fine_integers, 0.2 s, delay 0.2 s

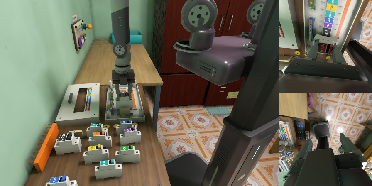R 387 -144 370, 0 0 -100, 0 -100 0, 94. L 232 389 97, -1 -1 -100, -34 -94 1, 44. Base. Camera -372 630 502, 75 -40 -52, -46 -89 2
38730,-14357,37048,31403,3,-19,9400,23189,38912,9734,30850,-5402,-107,4443,0,0,0

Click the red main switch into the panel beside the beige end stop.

38782,-14375,37037,31415,3,-9,9400,22403,39238,8972,30823,-5538,-111,3443,4,2,0
